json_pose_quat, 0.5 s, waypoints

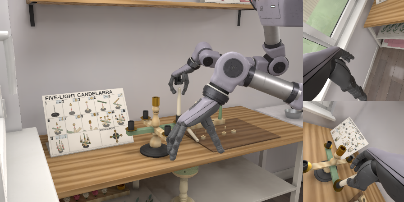R 350 -364 296, 2 -2 -100, 94 -35 2, 29, tips 15 25 124, 22 69 125, 5 69 125, -11 40 65, -27 38 59. L 317 326 304, -15 17 -97, -99 4 16, 96, tips 15 12 123, 26 -105 124, 5 -106 125, -16 -106 122, -40 -102 103. Base. Camera 384 1023 618, 7 -96 -26, -100 -7 0
{"right": {"position": [0.350, -0.364, 0.296], "rotation": [0.014, 0.821, 0.571, 0.001], "gripper": 0.029, "thumb": [0.015, 0.025, 0.124], "index": [0.022, 0.069, 0.125], "middle": [0.005, 0.069, 0.125], "ring": [-0.011, 0.040, 0.065], "little": [-0.027, 0.038, 0.059]}, "left": {"position": [0.317, 0.326, 0.304], "rotation": [0.004, -0.684, 0.721, 0.112], "gripper": 0.096, "thumb": [0.015, 0.012, 0.123], "index": [0.026, -0.105, 0.124], "middle": [0.005, -0.106, 0.125], "ring": [-0.016, -0.106, 0.122], "little": [-0.040, -0.102, 0.103]}, "base": [0.000, 0.000, 0.000]}

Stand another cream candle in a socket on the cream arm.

{"right": {"position": [0.342, -0.395, 0.326], "rotation": [0.048, 0.863, 0.502, -0.029], "gripper": 0.036, "thumb": [0.015, 0.021, 0.124], "index": [0.022, 0.072, 0.125], "middle": [0.005, 0.072, 0.125], "ring": [-0.011, 0.040, 0.066], "little": [-0.027, 0.037, 0.059]}, "left": {"position": [0.317, 0.326, 0.303], "rotation": [0.003, -0.684, 0.721, 0.112]}, "base": [0.000, -0.001, 0.000]}
